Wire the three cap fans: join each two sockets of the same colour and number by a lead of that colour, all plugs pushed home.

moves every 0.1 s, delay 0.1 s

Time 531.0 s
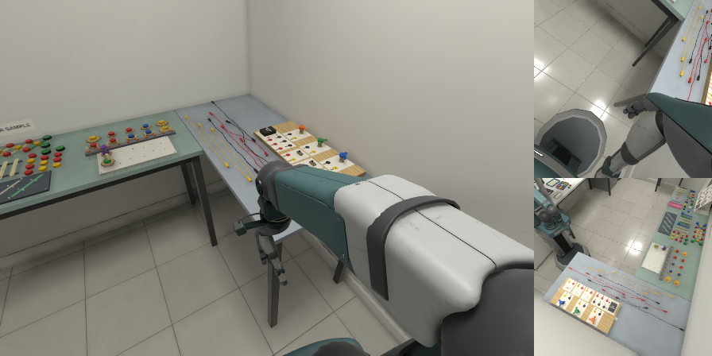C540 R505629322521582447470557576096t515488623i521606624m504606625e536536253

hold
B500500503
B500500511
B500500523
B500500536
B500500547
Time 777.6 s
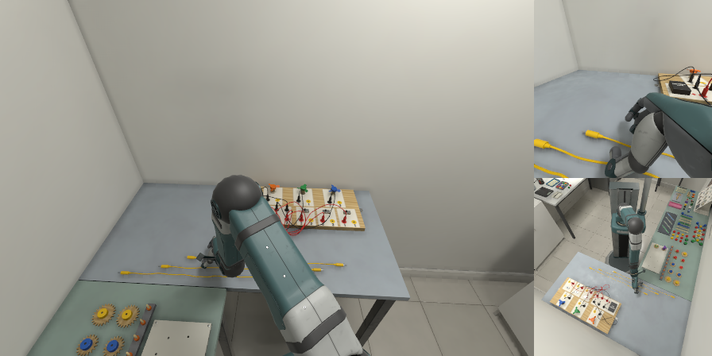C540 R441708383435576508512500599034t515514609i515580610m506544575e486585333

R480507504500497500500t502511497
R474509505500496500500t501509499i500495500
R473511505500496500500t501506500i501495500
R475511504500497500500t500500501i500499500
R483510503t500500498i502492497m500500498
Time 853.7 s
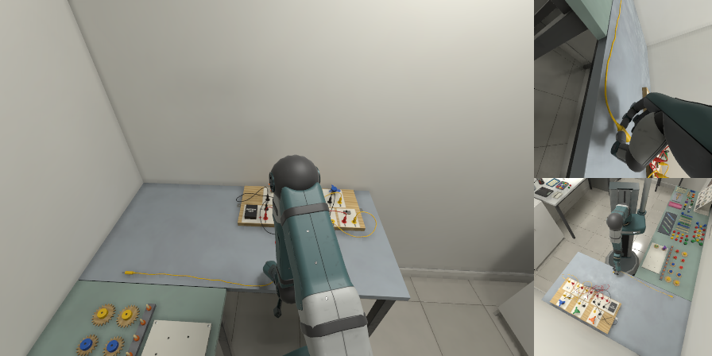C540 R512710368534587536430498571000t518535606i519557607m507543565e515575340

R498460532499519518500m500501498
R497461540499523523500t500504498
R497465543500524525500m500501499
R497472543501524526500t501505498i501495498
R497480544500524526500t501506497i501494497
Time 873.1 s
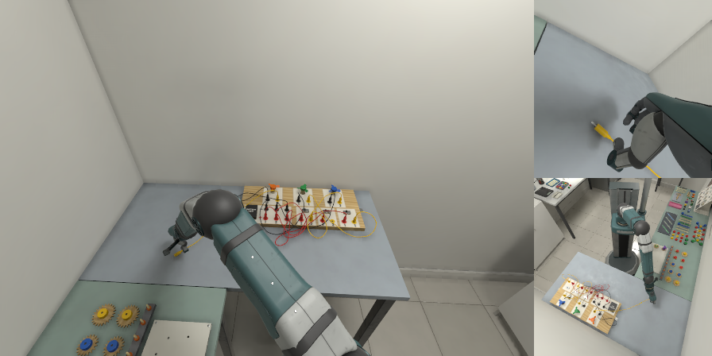C540 R415709393501600501433500574013t517527607i517567608m506543574e476592329

R493513496t500503497i502490495m500500498
R495513497t500499500i500498500m500501500
R498514498500500500500t501501500i500501501
R499513500t501509497i501493498m500500499
R500513500t500501500i500500501m500500501
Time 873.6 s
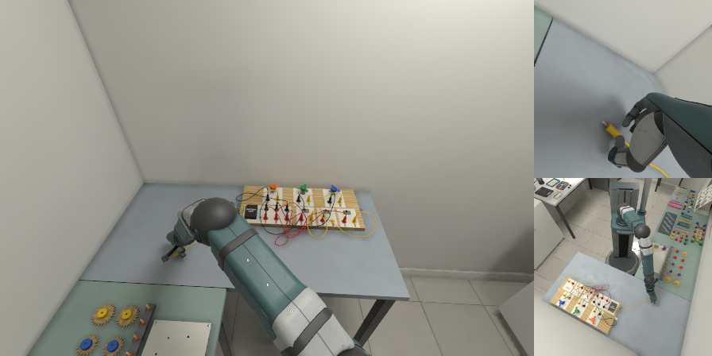C540 R412716391500600500432500573008t518531605i518563607m506544574e474598329

R500510500t500506498i501493498m500500499
R500508500t500496502i499505502m500500501
R500504500
Ri499505502
hold
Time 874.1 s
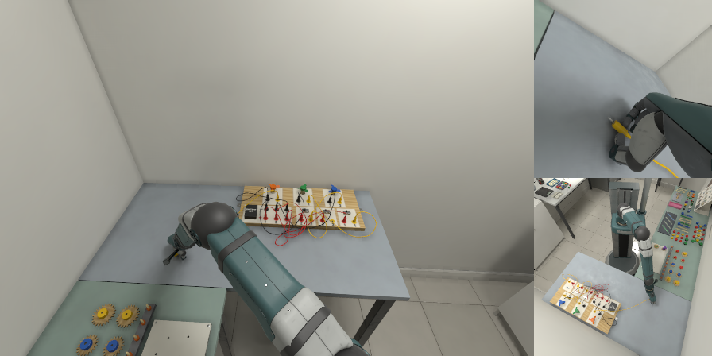C540 R412719392500600500432500573008t518531606i518563607m506544574e474600330

Rt500498501i500502502
Rt500504500i500497501
Ri500496501
Rt500504500
Rt500503500i501495500
Ri501495500
Rt500501500i500500501
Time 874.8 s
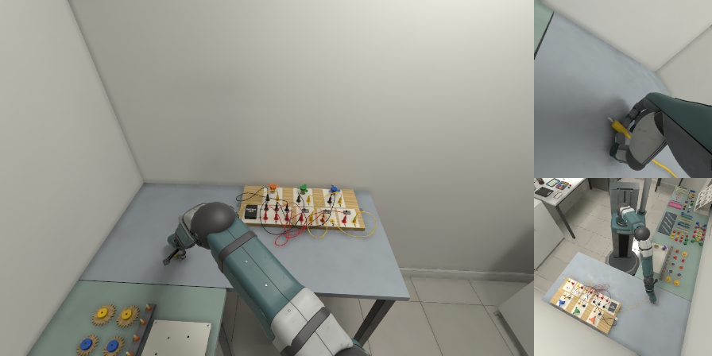C540 R412719392500600501432500573002t518534606i518559608m506544574e474600330

Rt500499499i500500499m500500499
Rm500500498
Rt500500499i500498499m500500497
Rt500501500i500498501
hold
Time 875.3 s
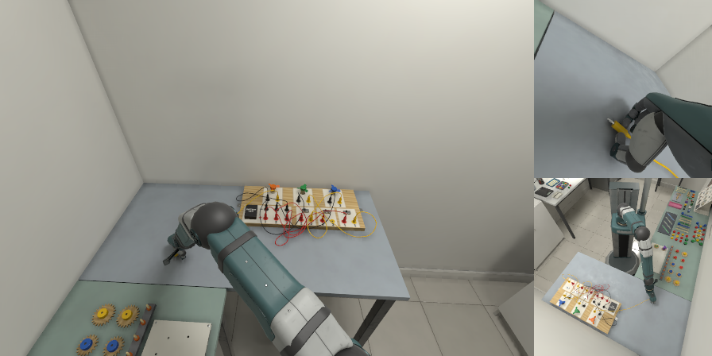C540 R412719392500600501432500573003t518533606i519558607m506544572e474600330

Rm500500499
Ri500499500
R501502500499501500500
R501502500498504502500
R501502500496508505500
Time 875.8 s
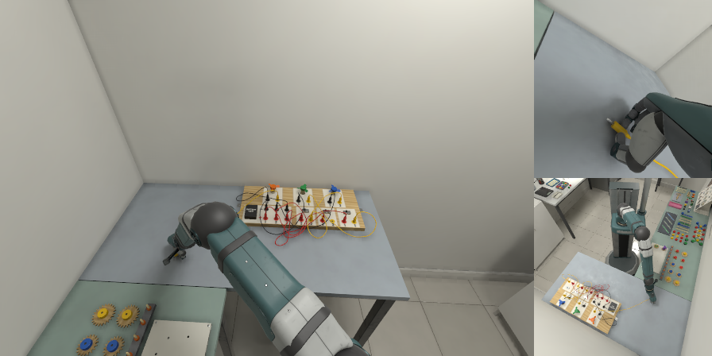C540 R412719392500600500433500574002t518534606i519557607m506544570e474600330

R501501500494515509500
R502501500491520513500
R502501500490524516500
R502502500491525519500
R501502500493524520500
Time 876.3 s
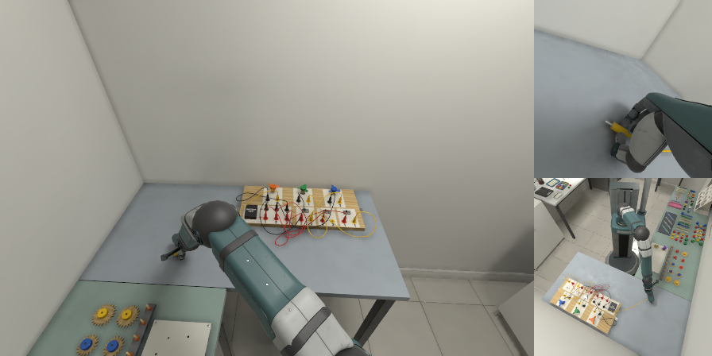C540 R412719391477597490460500592002t517534606i518558608m506544570e475600331

R501502499494521520500
R501502499496515516500
R501502499497510511500
R500502500
R500502500499502502500
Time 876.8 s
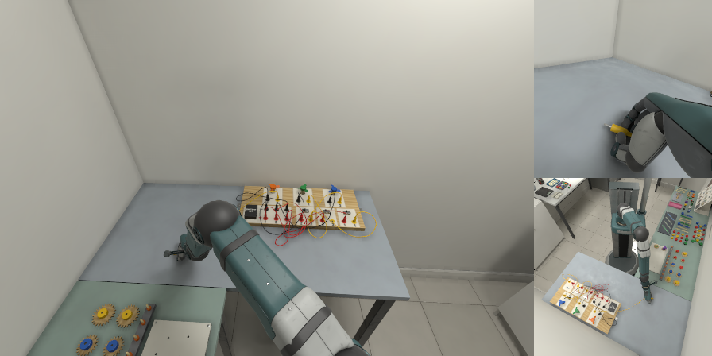C540 R411719391450586493487500599002t518534606i518558608m506544570e475601331

hold
hold
Rt501502499i500498499
Rt501505498i501495498m500500499
Rt501509496i501492496m500500497
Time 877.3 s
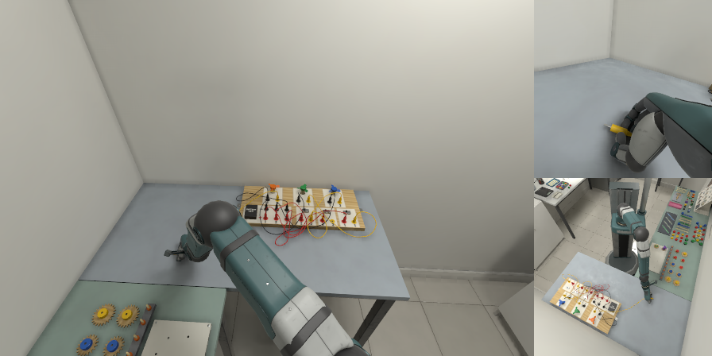C540 R411719391449586494488500599002t518534606i518557607m506544570e475601331

R500499499t501510495i502491495
R500489499t501510495i502491495m500500497
R503477500501499500500t501509496i501492496m500500497
R518467502504498497500m500500497
R536466502506497495500m500500497
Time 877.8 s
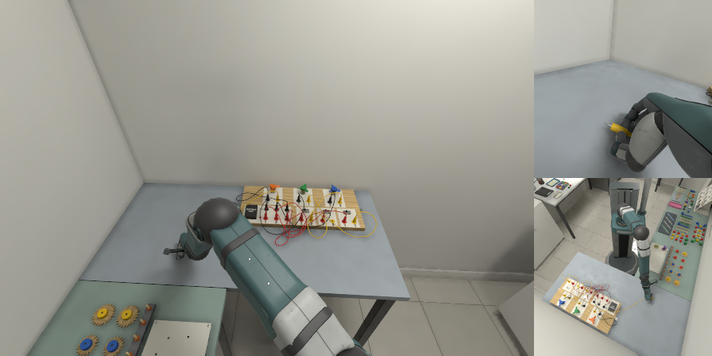C540 R412713391449586494487499599000t518535606i519556607m507544566e478593330

R552468503508497492500i502491496m500501498
R561472503510496490500t501510495i502491495m500501498
R565474503510496489500
R567476503510497488500
R568477503510497488500
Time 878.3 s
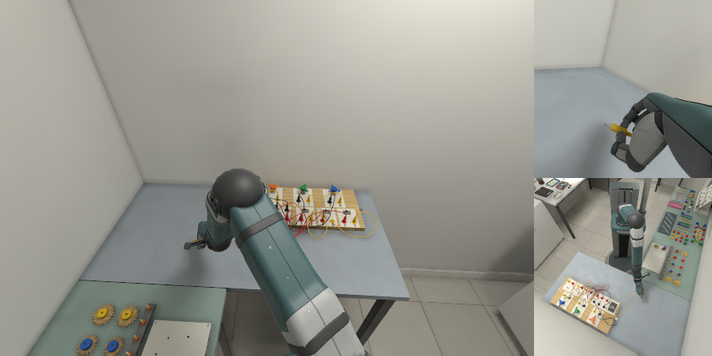C540 R441698393463593506480486597000t518535606i519556607m507545563e492573330

R569480504510498487500
R571484504509499486500
R573488505509499485500
R575492505508499484500
R576496505508500483500
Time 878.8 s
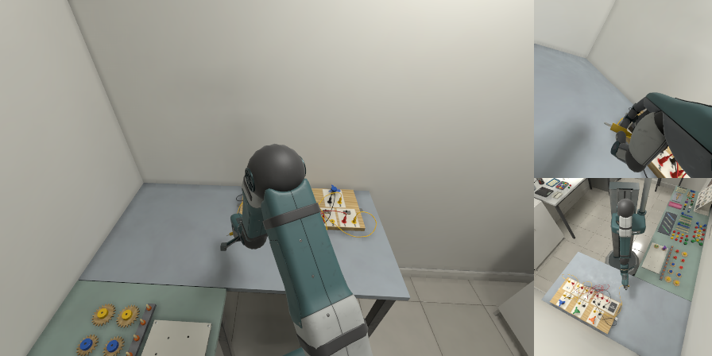C540 R478689395486596522473475593000t518535606i519556607m507545563e509563329

R577499505507501482500
R577499505506501482500
R577499505505502482500
R578500505505502481500
R578500506504502480500
